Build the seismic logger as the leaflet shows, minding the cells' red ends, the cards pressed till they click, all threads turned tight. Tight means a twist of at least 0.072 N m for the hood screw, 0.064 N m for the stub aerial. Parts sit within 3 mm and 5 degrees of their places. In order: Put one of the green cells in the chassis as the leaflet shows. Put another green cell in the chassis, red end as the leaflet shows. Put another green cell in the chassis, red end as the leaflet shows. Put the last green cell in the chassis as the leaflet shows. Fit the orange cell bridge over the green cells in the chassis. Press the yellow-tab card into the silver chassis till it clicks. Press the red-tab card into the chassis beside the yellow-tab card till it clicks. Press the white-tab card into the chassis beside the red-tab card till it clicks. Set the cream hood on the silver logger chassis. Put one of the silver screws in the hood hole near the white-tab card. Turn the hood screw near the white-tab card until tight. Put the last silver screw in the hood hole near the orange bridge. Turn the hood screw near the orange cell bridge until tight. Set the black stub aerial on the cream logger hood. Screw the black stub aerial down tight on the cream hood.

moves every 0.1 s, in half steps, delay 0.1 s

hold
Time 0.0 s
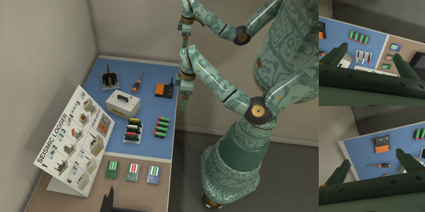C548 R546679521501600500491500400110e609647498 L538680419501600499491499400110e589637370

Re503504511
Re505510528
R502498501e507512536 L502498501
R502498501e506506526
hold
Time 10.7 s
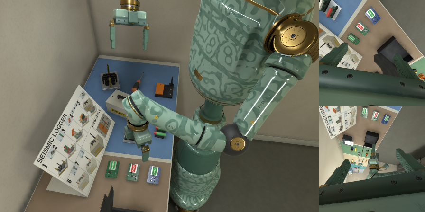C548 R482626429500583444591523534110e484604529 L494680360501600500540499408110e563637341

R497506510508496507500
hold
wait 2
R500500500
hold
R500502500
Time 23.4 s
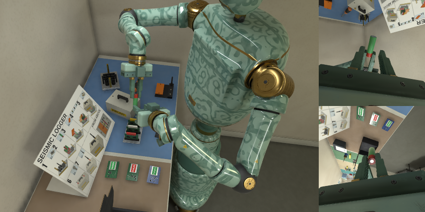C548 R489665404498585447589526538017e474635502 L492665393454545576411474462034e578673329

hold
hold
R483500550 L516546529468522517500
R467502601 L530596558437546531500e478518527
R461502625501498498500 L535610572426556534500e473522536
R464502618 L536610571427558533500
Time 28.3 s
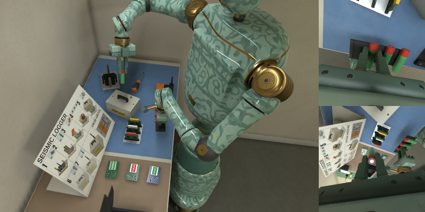C548 R468681460499593463588518544017e493634546 L514731428494598516494483598019e557683361

R461554607518498501500 L480412450534440501500
R460556606518500501500 L481412448536440497500
R459556603519500499500 L479412447540442495500
R459554603519500499500 L479410447541444493500e541484447
R459552603518500501500 L481410448543446489500
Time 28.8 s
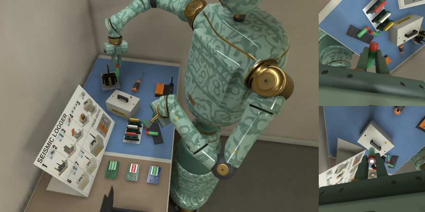C548 R456697488500598478587510547017e502633555 L508708414479588542444454569018e568679342

R458552605518498501500 L481410448544448486500
R459552603518498501500 L479410447545450484500
R460554601518500501500 L480410445547454481500
R462556598518500501500 L480408445551456478500e533476466
R469560577513500501500 L480406445552458476500e530478471
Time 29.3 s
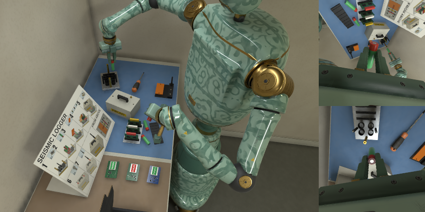C548 R445712517501600495587502549017e503634557 L503683399466570563416447514018e577673329

R478560547508500502500 L480408445552460476500e524478472
R490538522 L480408445553462475500
R498512503502498501500 L481414448550466475500
L489444466531478485500
L498480487
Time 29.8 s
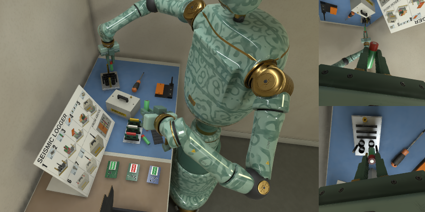C548 R441722527500600500586500550017e502639554 L498660385455547576411473463018e584666322

hold
hold
hold
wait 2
R498498499
hold
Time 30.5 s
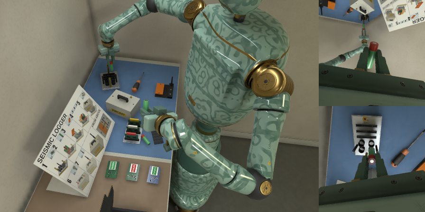C548 R441722526500600500586500550017e502639554 L498659385454546576411474462018e585666321

hold
R503498499
hold
R501512498
R499536497
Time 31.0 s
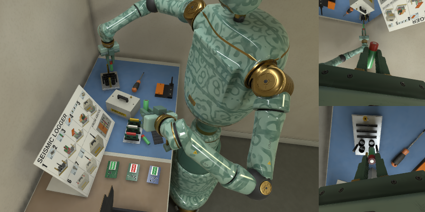C548 R441722526500600500586500550017e502639554 L498659385454546576411474462018e585666321

R499554497498498499500
R501560498
R503546499
R502520501502500501500
hold
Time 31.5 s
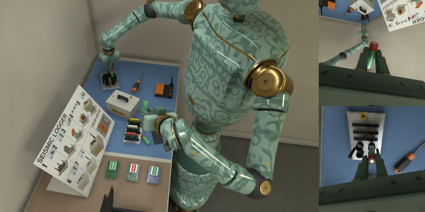C548 R441735526501600499586500551017e500645550 L498659385454546576411474462018e585666321

hold
hold
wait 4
R499502502
R499506502
R501508498
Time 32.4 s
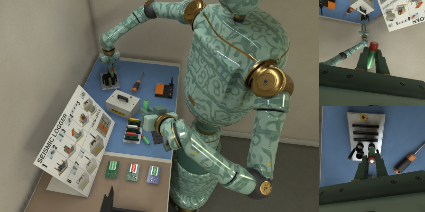C548 R441735526501600500586499551017e500645550 L498659385454546576411474462018e585666321

R502508497
R502510497
R502510497
R503508499
R502510501
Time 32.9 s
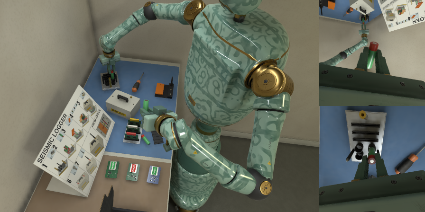C548 R441738525501600500586500551017e499647549 L498659385454546576411474462018e585666321

R502510501
R500510500
R500510500
R500510500
R502510501
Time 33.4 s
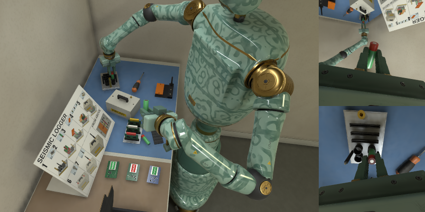C548 R441741525501600500586499551017e499649548 L498659385454546576411474462018e585666321

R502510501
R500510500
R500510500
R502510501
R502508501
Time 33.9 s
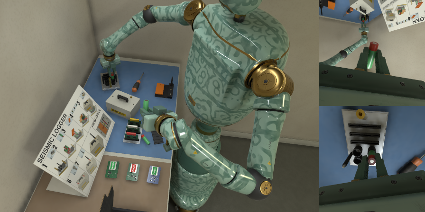C548 R441744525501600500586500551017e498650547 L498659385454546576411474462018e585665321

hold
R500500500
hold
hold
hold
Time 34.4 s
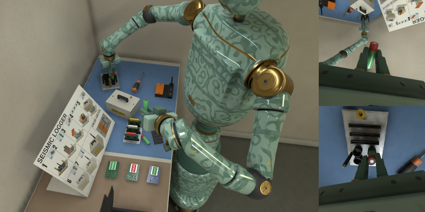C548 R441744525501600500586499551017e498650547 L498659385454546576411474462018e585666321

hold
L500498500
R502500501498500499510
R502500501498500499506
hold
hold
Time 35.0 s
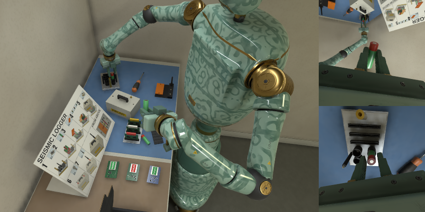C548 R441744526501600499586500551026e499650547 L498659385454546576411474462018e584665321

R501482498 L493508512
R501454498 L481522535
R507432488 L471530552
R516424463496500500500 L468532558
R528424438491500500507 L467534555
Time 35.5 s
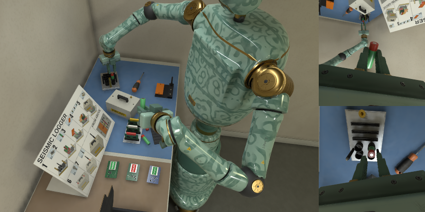C548 R442735524501600499586500551023e500646550 L494663391454546576411474462018e580669325

R534426418488500500500 L468534553
R538428407487502499510 L477526542
R540426403485502498500
R542426404485502498503 L498502503
R542426404487502499500
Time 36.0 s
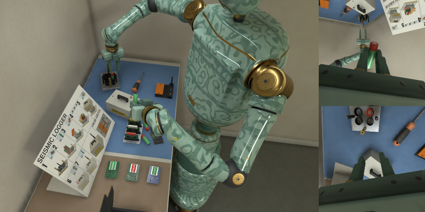C548 R451715503500599488586506550034e502638555 L487671403454546576411474462018e572674333

R542428404487500499500
R540428403485500498500
R540426403484502500500
R539428405486502501500
R542426404487500499500 L503498499
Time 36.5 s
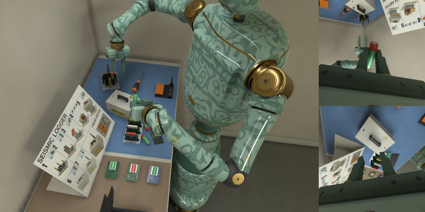C548 R462695477499597476587512547037e499636552 L487671403454546576411474462018e572674333

R540426403485500498500e462494461
R540426403485502498500
R541426406487502499500
R541428406486500501500
R541426406484500500500
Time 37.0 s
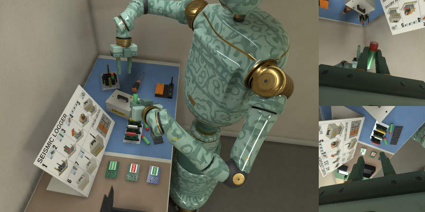C548 R473675451499593464588518544037e488635540 L487671403454546576411474462018e572674333

R541426406485502498500
R541426406487502499500
R539432405487500499500
R536442406487500499500
R527472419488502500500
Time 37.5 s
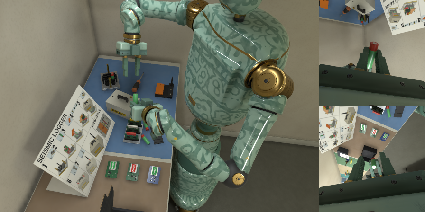C548 R484655425499588452588523540037e477629519 L487671403454546576411474462018e572674333

R513518439
R503536465
R500522488
hold
hold
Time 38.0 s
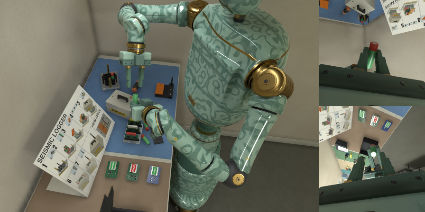C548 R487656410498586448589525538037e474630507 L487671403454546576411474462018e572674333

hold
hold
hold
R499500502
hold
R500500500
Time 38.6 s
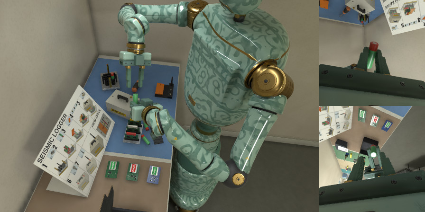C548 R487656411498585448589525539037e474631507 L487671403454546576411474462018e572674333

hold
hold
R506514490500500500495
R507528479499500502489
R507534474
R508532477
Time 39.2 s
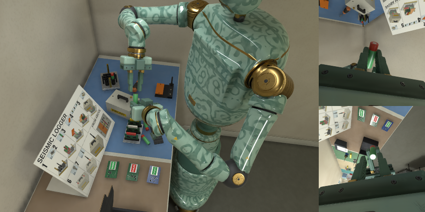C548 R488661407498585448589526538026e474633505 L487671403454546576411474462018e572674333

R506518485
R502506497
hold
R502498501500500500484
R500498500
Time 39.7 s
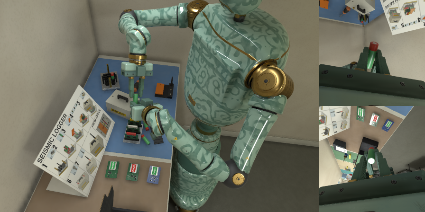C548 R489664405498585448589526538026e474636502 L487671403454546576411474462018e572674333

hold
hold
L500498500500498500517
hold
hold
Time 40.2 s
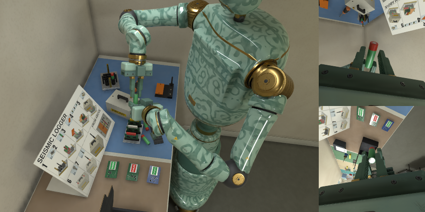C548 R489664405498585448589526538017e474636502 L487670403454546576411474461035e572674333

hold
L505496496
L521480466
L538464439e540476461
L531470453
L513488484
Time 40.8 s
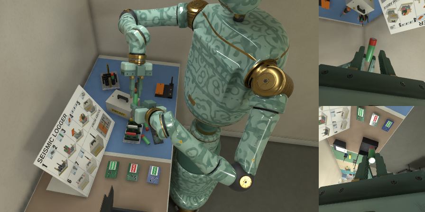C548 R489664405498585448589526538017e474636502 L491666396453546576412474461035e577671328

hold
hold
hold
hold
R503498499
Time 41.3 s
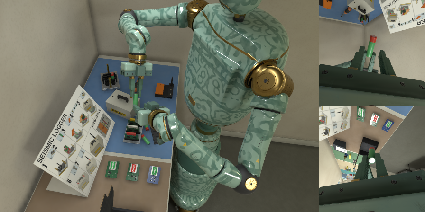C548 R489664405498585448589526538017e474636502 L492665394453546576411474461035e578671327

R503498499 L501500498
hold
hold
L502498501
hold
R491510525503502499500 L508500490490498497500
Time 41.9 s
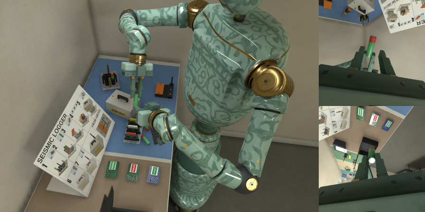C548 R489664405498585448589526538017e474636502 L492665394453546576412474461035e579671327

R470530566509506496500 L521500470472494489500
R456542597513510493500 L530500457458488481500
R451546605513512493500 L532500454454486479500
R451546605513512493500 L533500449453486481500
R452546604515510494500 L534500448454488479500
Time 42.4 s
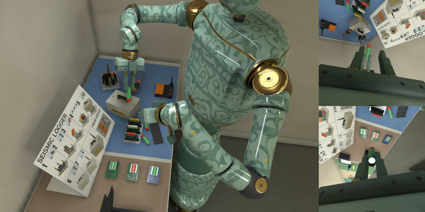C548 R479674425498589455592519533017e478637518 L499665384455572553412474461035e578658319

R452546604515510494500 L526498457464490482500
R450546603515512494500 L512498482482496492500
R450546603515512494500 L504500497
R452546604515512494500
R453546602514512496500
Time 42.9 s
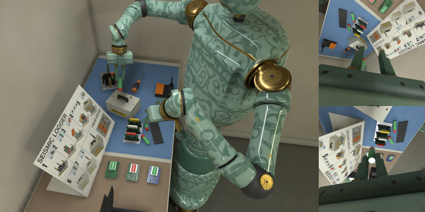C548 R465687454499595468596509526017e487637539 L503665377460585534411474462035e575646315

R450544603514512496500
R450544603515512497500
R453546602515512497500
R453546602514512496500
R452544604514512496500
